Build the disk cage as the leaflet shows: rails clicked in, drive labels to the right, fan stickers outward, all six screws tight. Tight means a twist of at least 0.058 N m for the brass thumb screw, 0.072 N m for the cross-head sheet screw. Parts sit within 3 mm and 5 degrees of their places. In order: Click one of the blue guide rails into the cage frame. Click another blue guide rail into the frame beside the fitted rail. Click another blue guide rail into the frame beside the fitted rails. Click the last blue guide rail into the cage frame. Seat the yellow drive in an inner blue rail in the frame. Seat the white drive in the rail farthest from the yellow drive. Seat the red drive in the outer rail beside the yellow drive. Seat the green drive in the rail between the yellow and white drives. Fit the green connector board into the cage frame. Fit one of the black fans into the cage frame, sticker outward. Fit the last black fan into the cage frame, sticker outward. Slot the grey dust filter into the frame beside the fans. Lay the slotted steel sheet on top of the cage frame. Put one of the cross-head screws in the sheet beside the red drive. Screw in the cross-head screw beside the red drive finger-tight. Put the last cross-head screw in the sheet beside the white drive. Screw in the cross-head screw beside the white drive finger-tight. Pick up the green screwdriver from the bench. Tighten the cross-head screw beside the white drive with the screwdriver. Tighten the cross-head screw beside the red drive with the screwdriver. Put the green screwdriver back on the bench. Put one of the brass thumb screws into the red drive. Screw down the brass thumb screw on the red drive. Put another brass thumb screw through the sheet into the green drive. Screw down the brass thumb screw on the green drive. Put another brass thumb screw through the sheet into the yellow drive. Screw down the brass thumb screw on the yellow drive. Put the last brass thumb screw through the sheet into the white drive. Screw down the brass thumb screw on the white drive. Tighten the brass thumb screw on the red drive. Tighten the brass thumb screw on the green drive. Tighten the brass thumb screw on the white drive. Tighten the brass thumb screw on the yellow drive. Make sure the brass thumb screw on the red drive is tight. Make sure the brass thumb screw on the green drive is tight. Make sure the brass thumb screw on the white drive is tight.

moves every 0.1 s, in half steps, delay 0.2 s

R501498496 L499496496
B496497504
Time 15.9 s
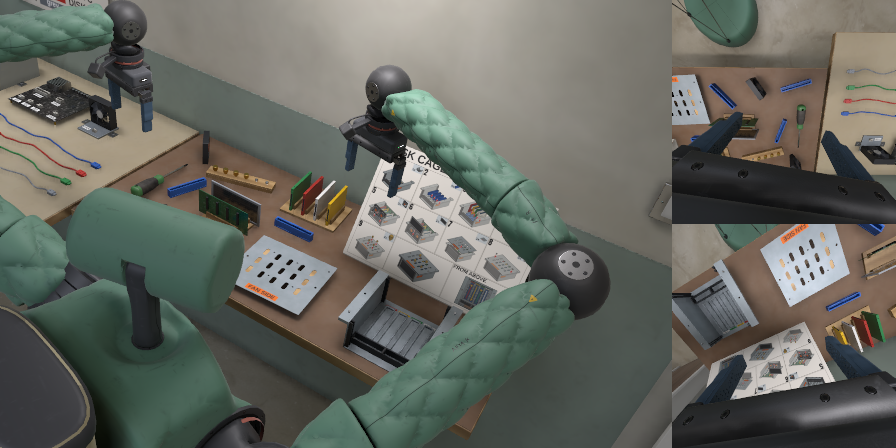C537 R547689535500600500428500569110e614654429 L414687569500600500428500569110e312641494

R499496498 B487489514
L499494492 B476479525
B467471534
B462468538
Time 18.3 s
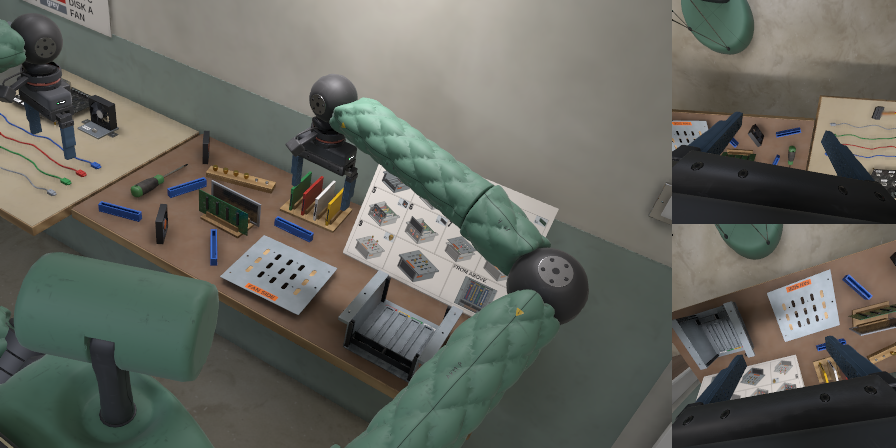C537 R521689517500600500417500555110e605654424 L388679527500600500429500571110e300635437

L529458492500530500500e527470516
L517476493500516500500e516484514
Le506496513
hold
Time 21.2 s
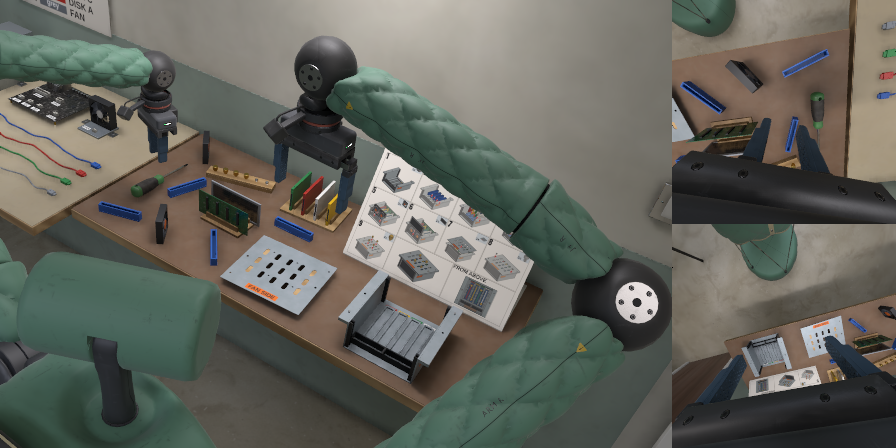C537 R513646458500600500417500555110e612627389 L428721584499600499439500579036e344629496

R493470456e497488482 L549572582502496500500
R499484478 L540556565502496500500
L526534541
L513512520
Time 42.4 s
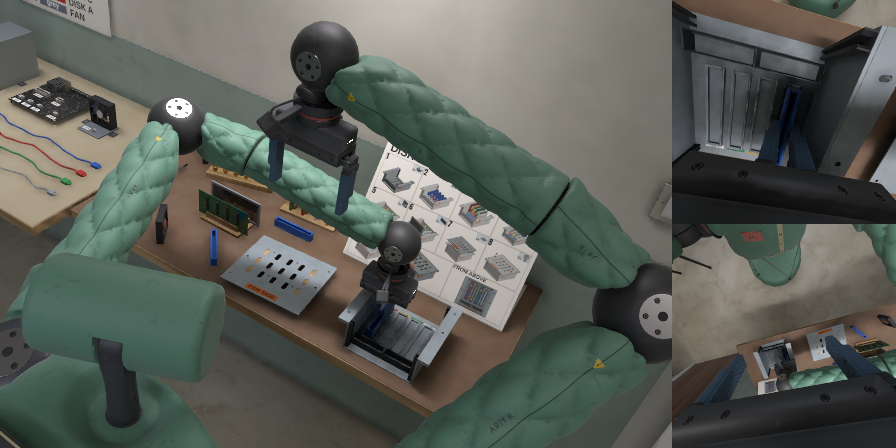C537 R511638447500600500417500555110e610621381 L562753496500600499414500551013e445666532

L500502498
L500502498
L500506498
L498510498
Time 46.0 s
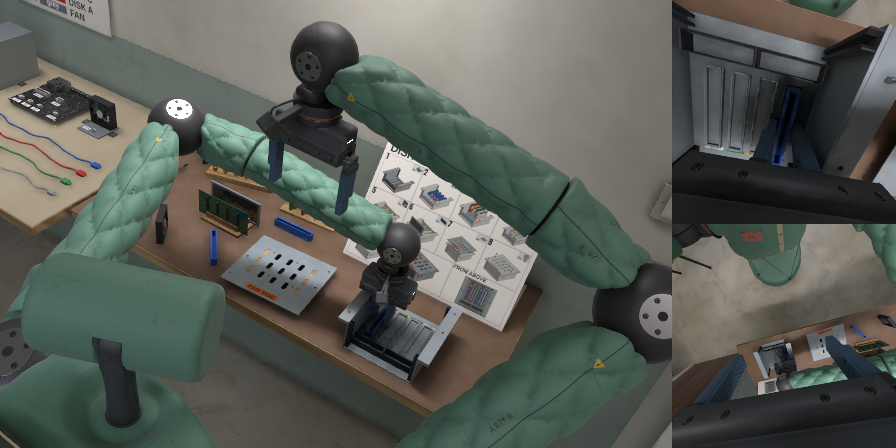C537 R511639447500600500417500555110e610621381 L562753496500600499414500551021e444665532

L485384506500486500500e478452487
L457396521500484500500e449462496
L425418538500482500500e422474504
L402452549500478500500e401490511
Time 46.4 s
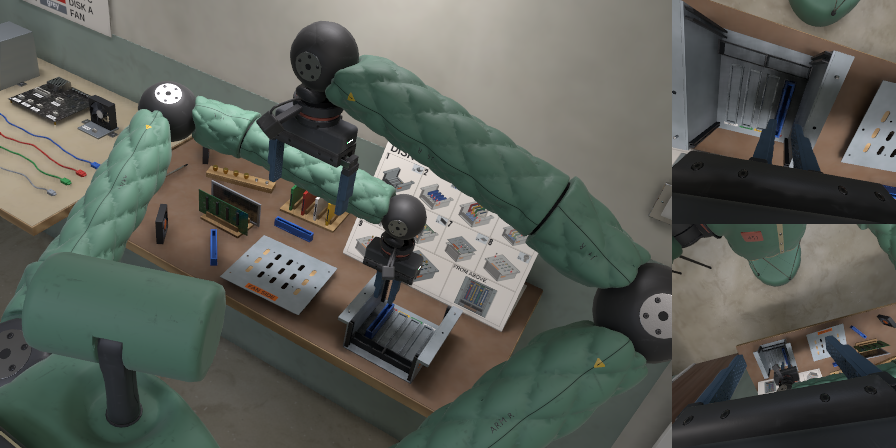C537 R511638447500600500417500555110e610621381 L559730498500600499411501545021e436654530

L389486555500472500500e393504512
L387508557500474502500e391518512
L387516557500478502500e390528510
L391520555500482500500e394532506
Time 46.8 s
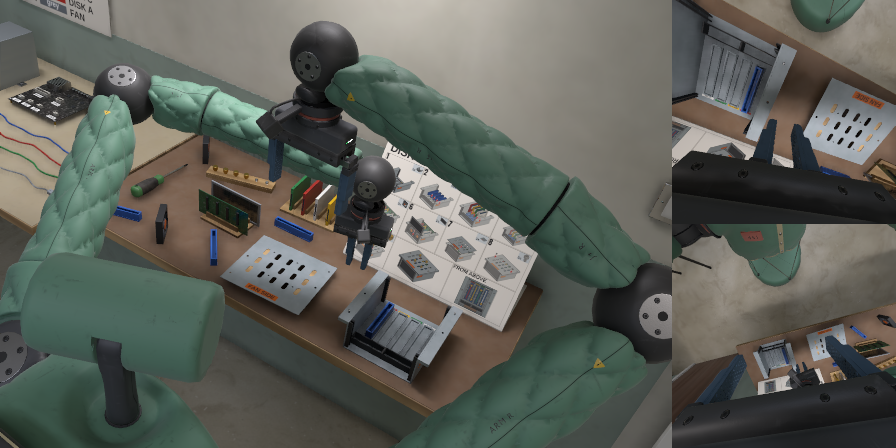C537 R511639447500600500417500555110e610621381 L537723509501600500404501528021e411652531

L389522555500482500500e391532500
L389520555500482502500e394534496
L389520555500482502500e398538491
L391520553500482502500e399540487
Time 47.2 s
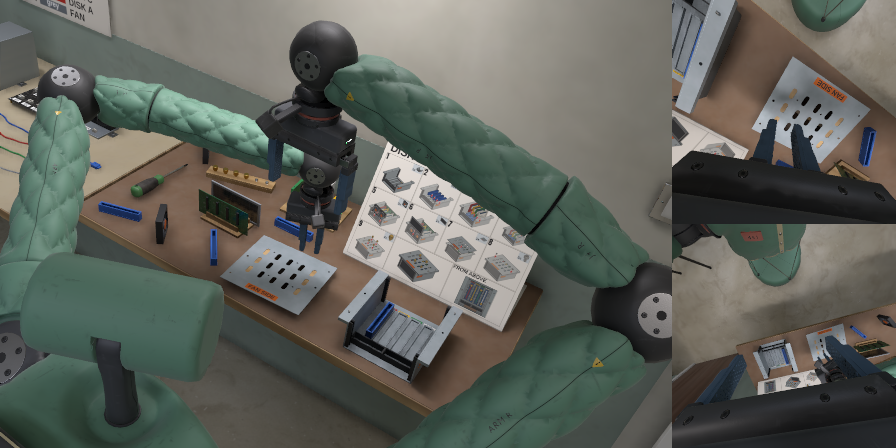C537 R511638447500600500417500555110e610622381 L513728522501600499401501514021e384658531

L393520555500482502500e402540482
L393520555500482502500e404542478
L393520553500482502500e409546475
L397518552500482500500e415546472
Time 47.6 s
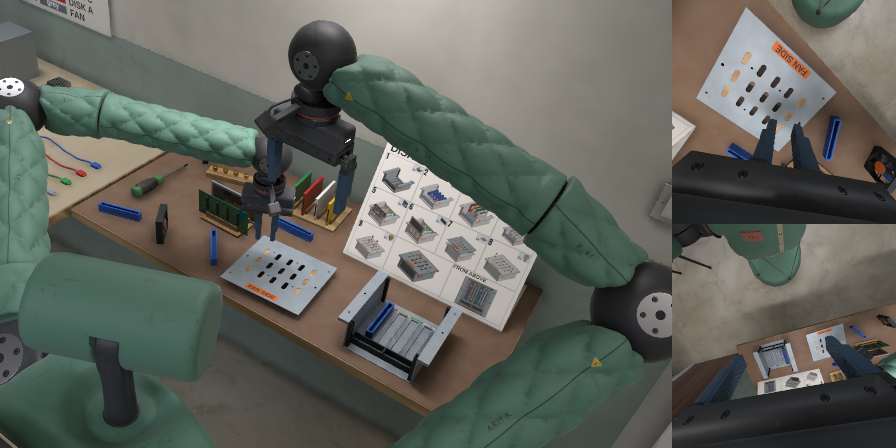C537 R511638447500600500417500555110e611622381 L488733535500600499400500500021e360667526

L406516547500484500500e429540472
L432510532502490502500
L461506520502494502500
L485500508
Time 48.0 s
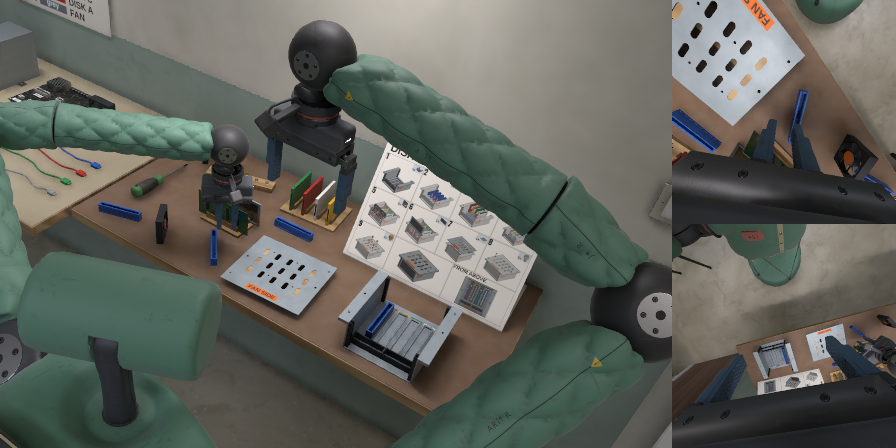C537 R511638447500600500417500555110e611622381 L469737545501600499401501488021e345674521

L496498501
hold
hold
hold
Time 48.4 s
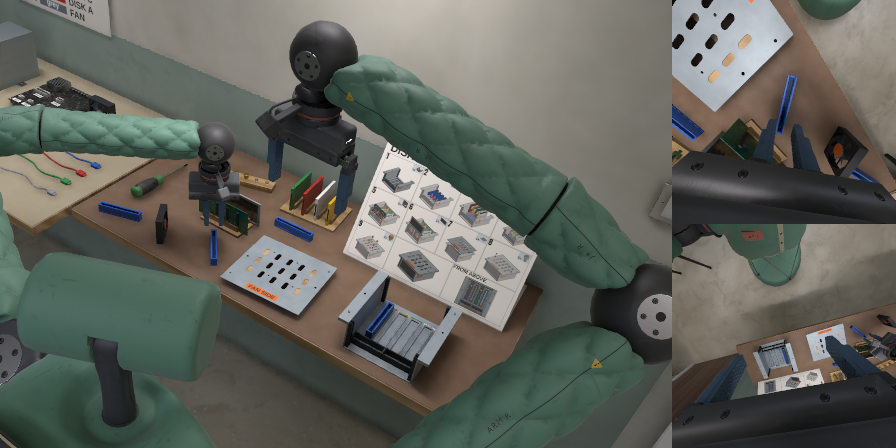C537 R511639447500600500417500555110e611622381 L463738548500600500401500486021e340677519

hold
hold
L503496495
hold
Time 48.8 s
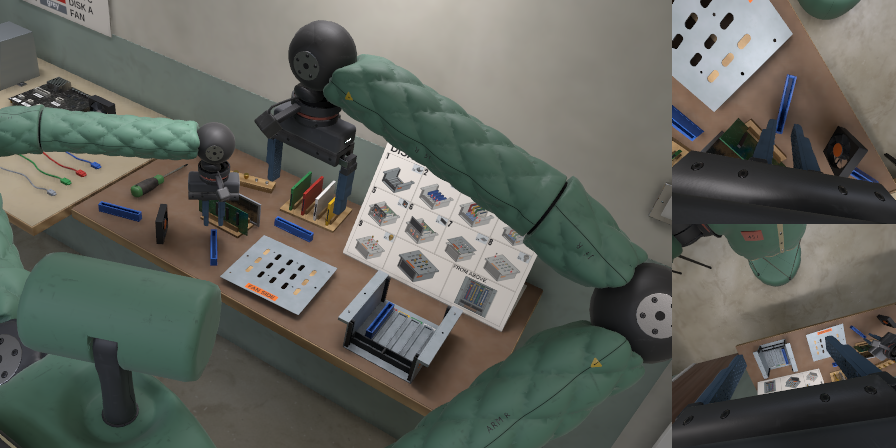C537 R511638447500600500417500555110e611622381 L463738548500600500401500486021e340677518

hold
hold
L503520491500500500514
L504542485
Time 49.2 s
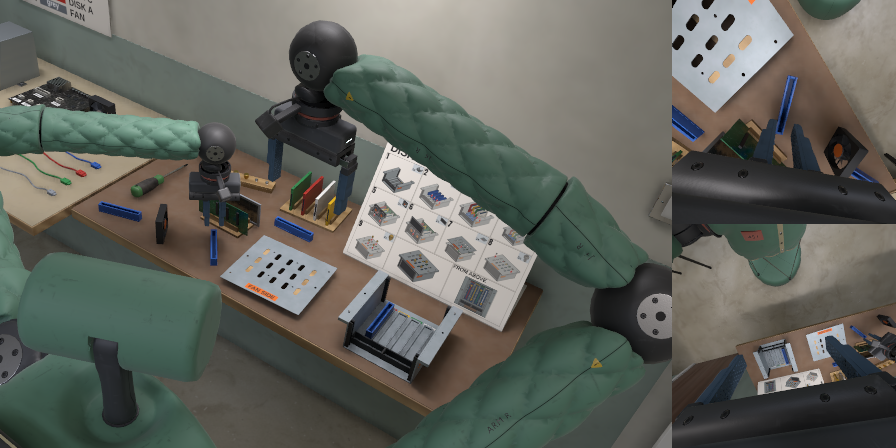C537 R511639447500600500417500555110e611622381 L463738547500600500401500486021e341677519

L504550483
L504548485e509508509
L502542490
L501534494
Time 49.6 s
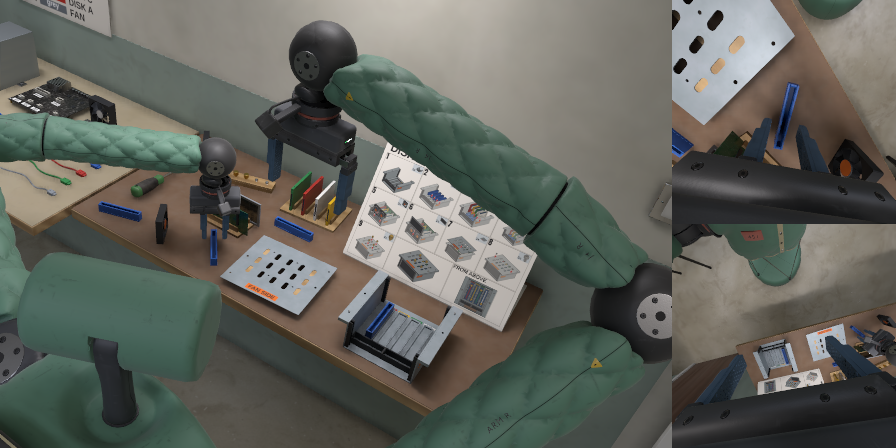C537 R511639447500600500417500555110e611622381 L464749545500600500401500486035e341680520

L500520498
L500502498
hold
hold
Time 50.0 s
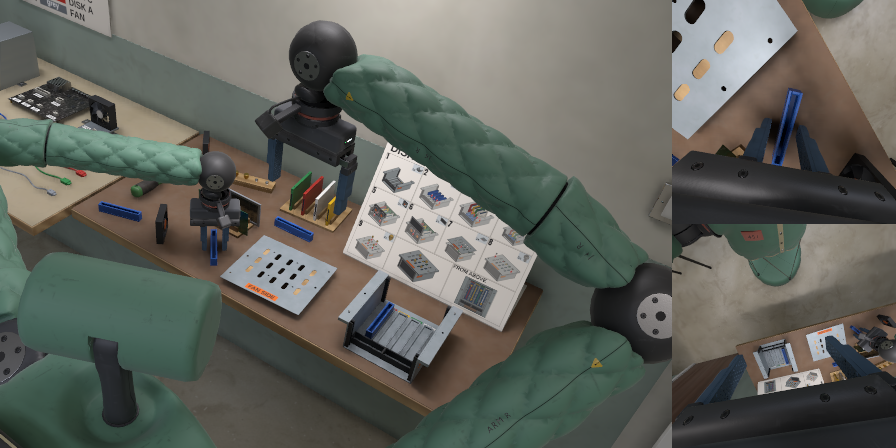C537 R511638447500600500417500555110e611622381 L464754544500600500401500486035e342681520

L502496498500498500464
hold
hold
hold
hold
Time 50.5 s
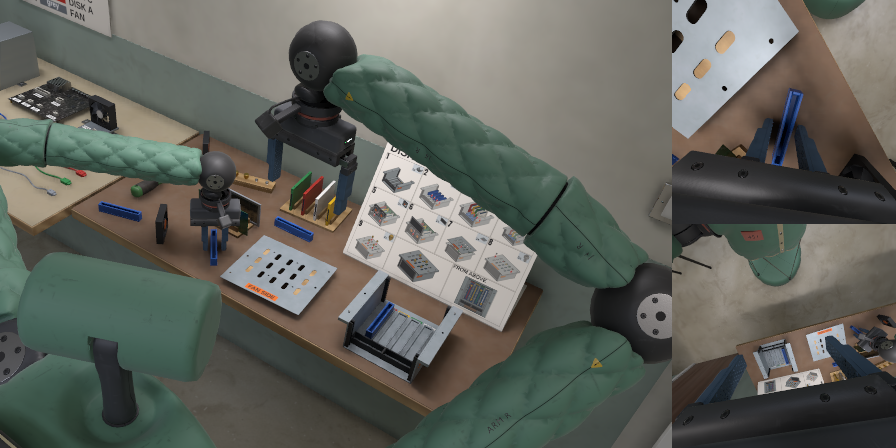C537 R511638447500600500417500555110e611622381 L464754544500600500401500485014e342681520

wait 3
L511466492
L530438483502502500500
L565444464500512500500e560458525
L599462447500522500500e599454540
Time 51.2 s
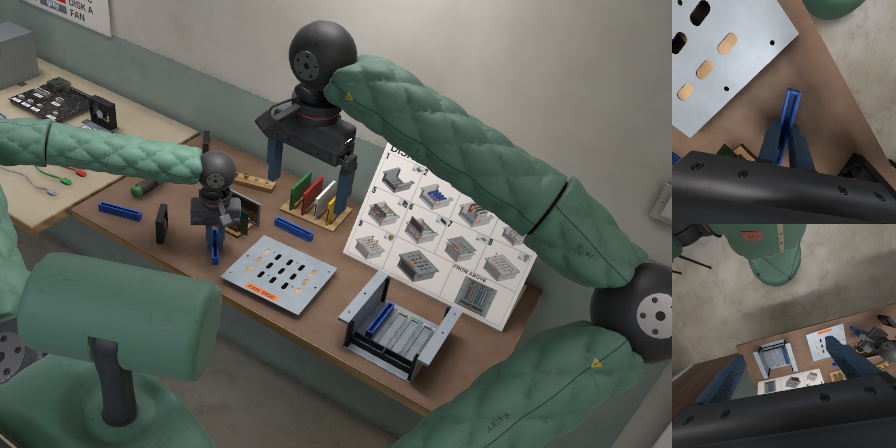C537 R511639447500600500417500555110e611622381 L466750544500600500401500485013e344679521

L615472442500524502500e614456543
L614476440500522500500e617460537
L612474441500522498500e618464531
L614472438500522498500e624468528
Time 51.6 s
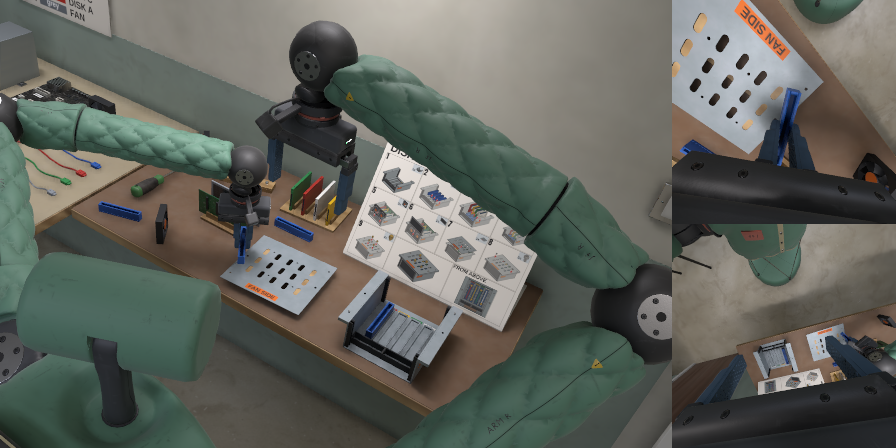C537 R511639447500600500417500555110e611622381 L488742533499600500400499500013e366668529

L614472440500522498500e625470522
L614474440500522500500e628478517
L614474440500522500500e629480511
L612474441500522498500e626482503
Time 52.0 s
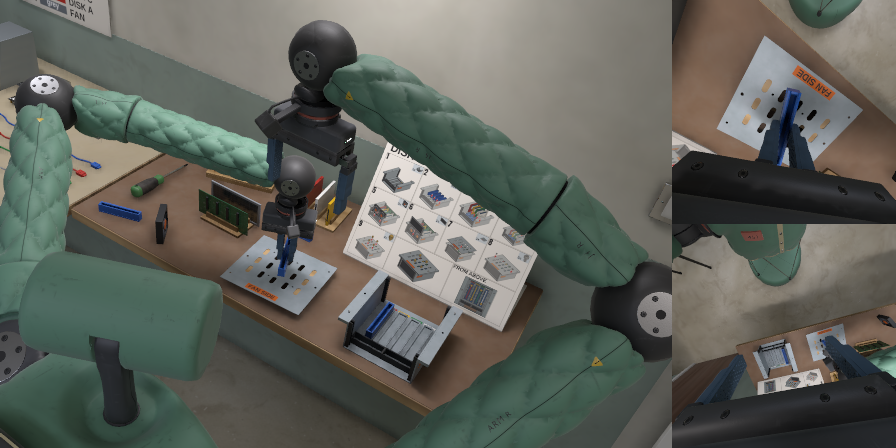C537 R511639447500600500417500555110e610622381 L513737520500600500401500517013e393660533

L614472438500522498500e629486499
L612474441500520500500e628490493
L614472440502520498500e627494487
L610476441500522498500e623496482
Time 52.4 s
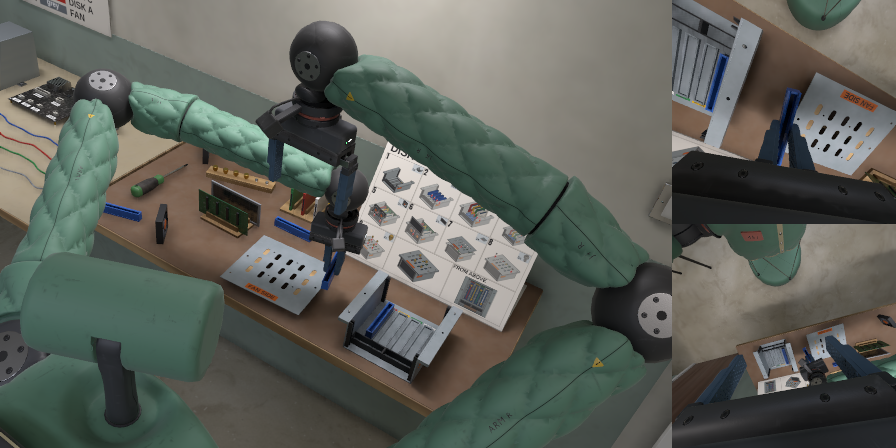C537 R511638447500600500417500555110e610621381 L539731507499600499406500533013e421655532

L607478443500522500500
L594486451502518500500
L562506466500512498500
L521522489
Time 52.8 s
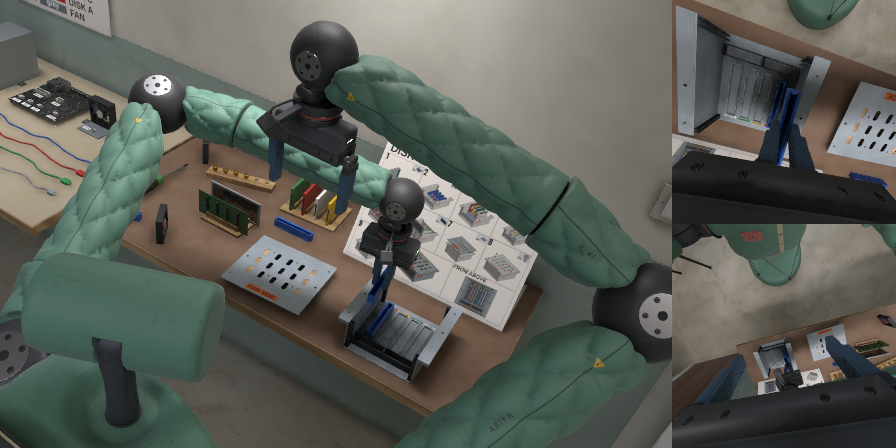C537 R511638447500600500417500555110e610621381 L563727495499600500412499548013e446653527

L500516498
hold
hold
hold
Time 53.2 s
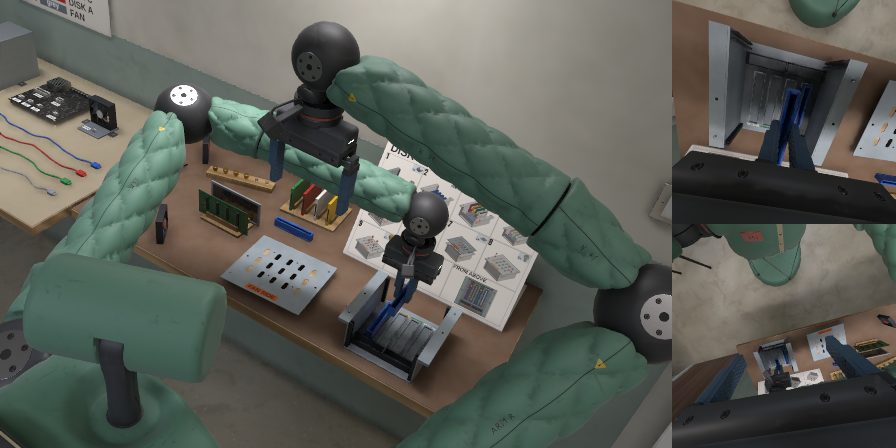C537 R511639447500600500417500555110e610621381 L569730492500600499414500551013e449656527

hold
hold
hold
hold
